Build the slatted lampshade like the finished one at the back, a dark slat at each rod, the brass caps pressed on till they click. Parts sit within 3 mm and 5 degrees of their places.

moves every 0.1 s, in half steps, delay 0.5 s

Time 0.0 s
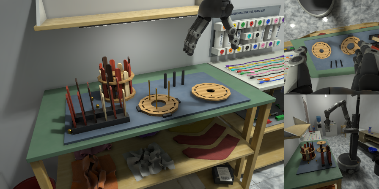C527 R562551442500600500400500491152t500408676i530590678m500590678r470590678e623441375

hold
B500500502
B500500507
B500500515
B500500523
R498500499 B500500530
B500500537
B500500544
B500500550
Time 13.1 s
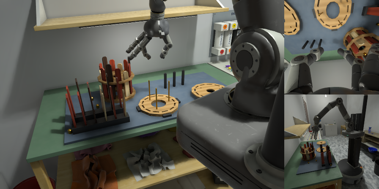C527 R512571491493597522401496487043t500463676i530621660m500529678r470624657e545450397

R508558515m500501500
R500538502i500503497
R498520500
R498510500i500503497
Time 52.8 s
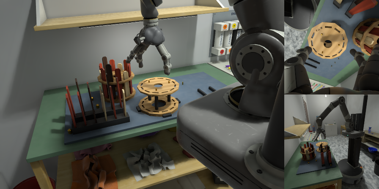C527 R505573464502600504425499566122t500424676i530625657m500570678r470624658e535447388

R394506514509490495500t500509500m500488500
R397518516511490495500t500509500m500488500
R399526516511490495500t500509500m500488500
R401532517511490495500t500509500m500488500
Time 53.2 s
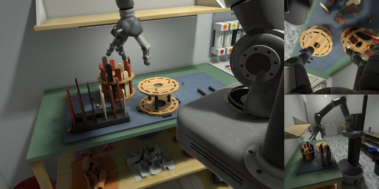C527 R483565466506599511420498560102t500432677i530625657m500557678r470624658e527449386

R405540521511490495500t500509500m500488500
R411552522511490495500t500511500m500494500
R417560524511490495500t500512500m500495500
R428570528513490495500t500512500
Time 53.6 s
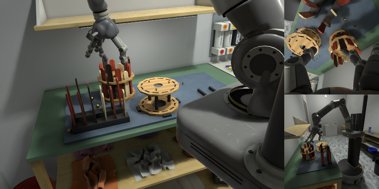C527 R460566470510598519416498555078t500441676i530625657m500543678r470624658e513458389

R438580531513488495500t500512500
R454588533513488495500
R470594535513488495500t500504499i500499501m500493498r500500499
R490594533513488495500t500504500i500500499m500500499r500501499
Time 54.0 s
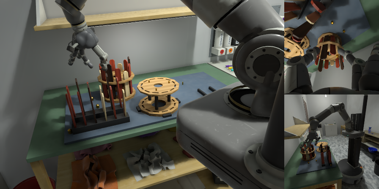C527 R438575474513596526412499548055t500451676i530625657m500530678r470624658e497474393

R505588527513490495500t500504499i500499500m500496499r500501499
R510570519508494497500t500509498i500497503m500492498r500499500
R511548511504496498500t500502499i500503497m500501500r500503497
R509528507t500501500m500505501r500505496
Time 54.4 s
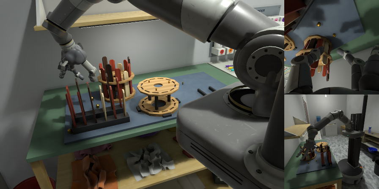C527 R424592480515592535409499541040t500464676i530625657m500527678r470624658e485494396

R506514503t500499501r500503497
R502506500r500505496
R500504500r500502498
R500504500
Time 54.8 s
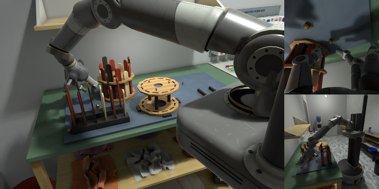C527 R423611486517589543406501535030t500469676i530620661m500523677r470621660e480508398

hold
hold
hold
hold
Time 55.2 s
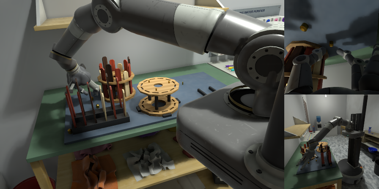C527 R424615487516588544406500534033t500470676i530624657m500527678r470622659e480510399

hold
R502500500
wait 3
R502506500t500505500m500496500
R502514500
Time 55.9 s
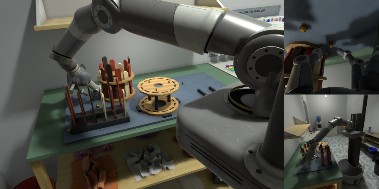C527 R424616487516588544406500534034t500470676i530625657m500527678r470624657e480511399

R502520500t500505500m500496500
R500518500t500505500m500496500
R500512500t500505500m500496500
R500508500t500505500m500496500
Rt500505500m500496500
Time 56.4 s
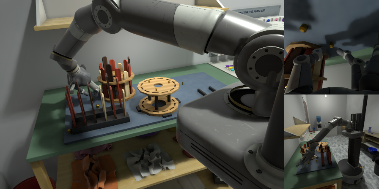C527 R425617487516588544406500534030t500472676i530625657m500526678r470624657e480511399

R500502500t500505500m500496500
Rt500505500m500496500
Rt500501500m500499500
Rt500504499i500498502m500494498r500498501
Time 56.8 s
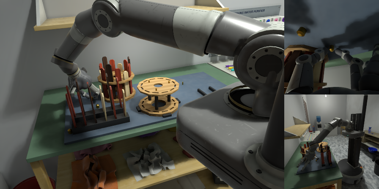C527 R425620487516588544406500534020t500478676i530625657m500521678r470624657e480513399

Rt500507497i500494505m500488495r500493506
Rt500506497i500493506m500490496r500493506
R500498500t500506498i500492506m500493498r500492506
R500486500i500492506r500492506
R500470500i500492506r500492506
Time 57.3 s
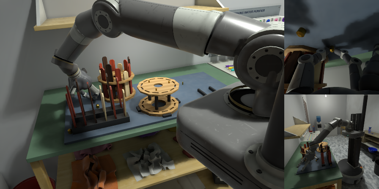C527 R425620487516588544406500534013t500481676i530625657m500518678r470624657e480514399

R500442498i500492505m500492497r500492505
R500418496i500492505r500492505
R505402495i500492505m500491497r500492505
R509398489500502500500i500492505m500492497r500492505
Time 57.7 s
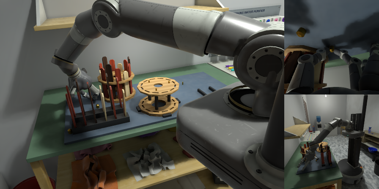C527 R425620487516588544406500534011t500482676i530617663m500517678r470616664e480513399

R518398482t500506498i500492505m500490497r500493504
R530404471502502500500t500508497i500494503m500488496
R547418463502504500500t500509497i500496502m500487495r500497501
R563432457500506500500t500510496m500485494r500497501
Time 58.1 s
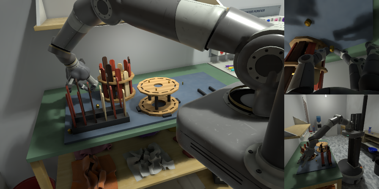C527 R425606486516588544406500534011t500482676i530607670m500517678r470606670e481505398

R578448455500506500500t500511495i500497501m500484493r500497501
R586458454500504500500m500483493r500497501
R592468457500504500500
R594474459
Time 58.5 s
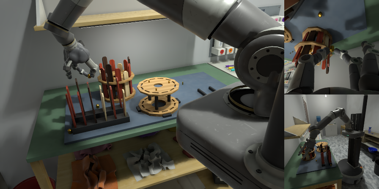C527 R430584481515588545406498535010t500482676i530598675m500516678r470599675e486487391

R597480461498506498500
R599484463
R599492465498504498500
R599496465498506498500
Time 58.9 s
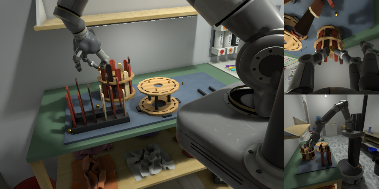C527 R447573471515588545407497538010t500483675i530595676m500516678r470595676e498466382

R599502467t500507498i500499500m500488496
R598510469498504498500t500508497m500486495
R596524469498506498500t500505498m500492497
R592538473t500505498i500501500m500493497e520490486
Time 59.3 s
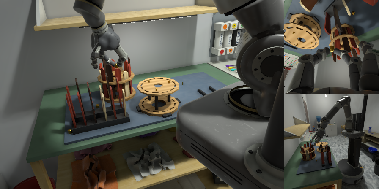C527 R469569463517588545408497540010t500483675i530595676m500516678r470594676e511453374

R577552477498504496500r500501500
R561560481i500502499r500502499
R538558488498504498500
R517544494m500491497
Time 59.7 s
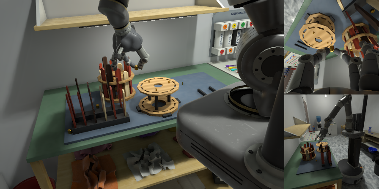C527 R491570455518588543410498543010t500483676i530594676m500516678r470594676e524445368

R504528498t500507497m500489496
R500516500t500506498i500499501m500491497r500499501
R500506500t500505498i500501500m500492497r500500501
R500502500r500501500
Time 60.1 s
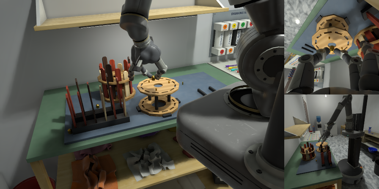C527 R507582451521588542411500546011t500482676i530595676m500517678r470596676e525444367

hold
R500502500i500501499
R500502500
R500502500
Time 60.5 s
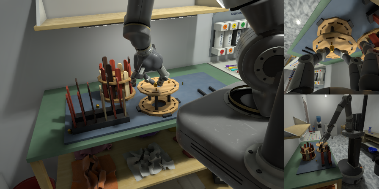C527 R508588450522588542411500546011t500483676i530596676m500517678r470596676e520447369

hold
hold
hold
R502502498
R502504496
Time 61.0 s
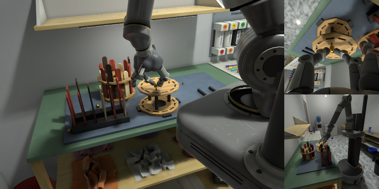C527 R508588450522588541411500546011t500482676i530597675m500517678r470597676e519447369

R500508498
R500510500
R502510500
R502512500t500506498
R502514500t500507498i500499501m500489497r500499500
R502512500t500508498m500487496
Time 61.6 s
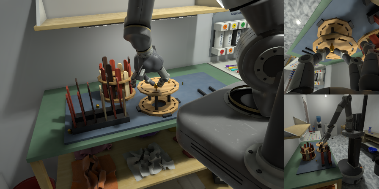C527 R508589450522588542411500546011t500482676i530597675m500517678r470597676e519447369

Rt500508497i500498501m500487495r500498500
Rt500509497m500486495
Rt500510496m500484494
Rt500509496m500485494
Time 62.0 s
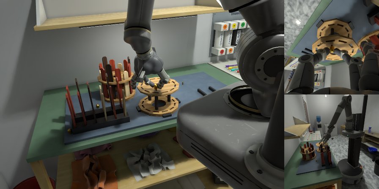C527 R508591450522588542411500546010t500483675i530597675m500517677r470597676e517448370

R500500500t500504499m500493498
R500498500t500499500m500501500
R500496500t500498500m500502500
Rt500497500m500503500
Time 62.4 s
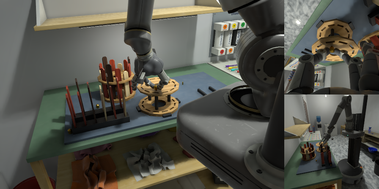C527 R508592450522588542411500546008t500484675i530595676m500515677r470595676e516449370

R502494500498500502500t500496500m500503500
R502488502491500505500t500494500i500511494m500504500r500511495
R502486502483500510500i500520489r500520489
R503488506474500513500t500496500i500520488e556486537
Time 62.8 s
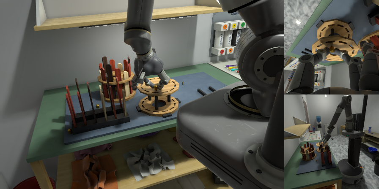C527 R508592450522588542411500546011t500483676i530595676m500517678r470595676e516449370

R503492508470500517500i500515490r500515490e548494540
R501494506466500518500i500511491m500501500r500512492e541498543
R501494506466500518500i500508493r500510493
R501496506468500516500i500506495r500506495e527508543
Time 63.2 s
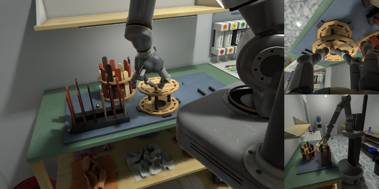C527 R509590450519591537411500546019t500478676i530600673m500521678r470600673e520447372

R502496504474500515500
R498498502485500510500r500501499
Rr500504496
hold
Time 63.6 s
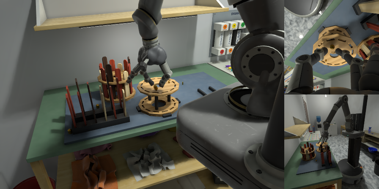C527 R509588451509598516411500546023t500476676i530620660m500522678r470620661e530446380

hold
R500504498509500495500t500497500m500503500
R499506494520500488500r500503497
R493508489528500485500t500497500
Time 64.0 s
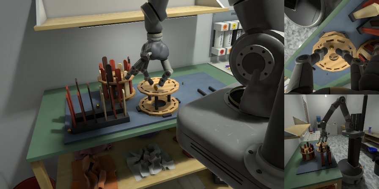C527 R509588451500600500411500546023t500476676i530625657m500523678r470622660e535447387

R493510489532500484500r500503497e469494458
R493510489532500484500e466498462
R493508491532500484500e456504461
R493508491528500485500e452508462
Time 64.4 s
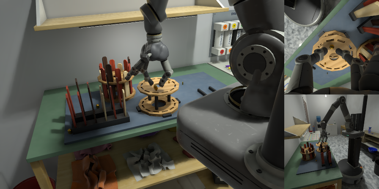C527 R509588451502600505411500546026t500474676i530625657m500524678r470622659e534447387

R495506493519500490500r500503497e459510469
R498504498513500493500
hold
R498500498504498496500r500503497
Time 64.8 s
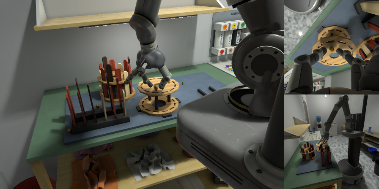C527 R508590449514595527411500546029t500472676i530625657m500525678r470621660e528446378

hold
R500500498500500500500r500503497
Rr500503497
Rr500503497
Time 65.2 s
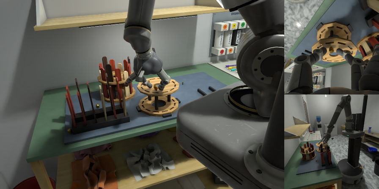C527 R507591449520590539412499547030t500472676i530625657m500525678r470620661e519448372

Rt500505500m500495500r500506494
hold
R502500500
Rt500505500m500495500
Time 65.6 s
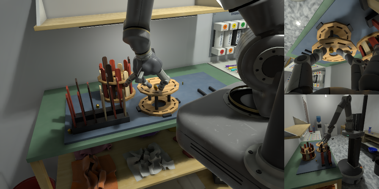C527 R507591448521589540411500546030t500472676i530625657m500525678r470619662e518448370

Rt500505500m500495500
Rt500505500m500495500
Rt500505500m500495500
Rt500501499m500498499
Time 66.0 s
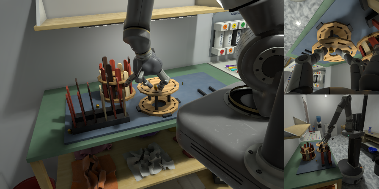C527 R507591448521589540411500546022t500476676i530625657m500522678r470618662e518448370

Rt500504498i500497503m500492496r500504496
Rt500508496i500493506m500485493r500500499
Rt500511496i500493506m500483493r500496503
Ri500492506r500495504
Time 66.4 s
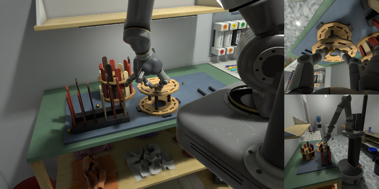C527 R507591448521589540411500546013t500480676i530625657m500517678r470619662e518448370

R500498498i500492506m500485494r500496503
R500496498i500492506r500497502
R500494498496500502500i500492505
R502492502485500508500i500492505r500498501
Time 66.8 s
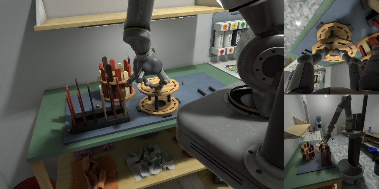C527 R507591448521589540411500546011t500481675i530621660m500515677r470616665e518448370

R503492506474500513500i500492505r500497502e552488538
R507492511470500515500i500492505r500497502e547492542
R505494511470500517500i500492504r500496502e543496543
R505494511468500518500r500498501e537502545
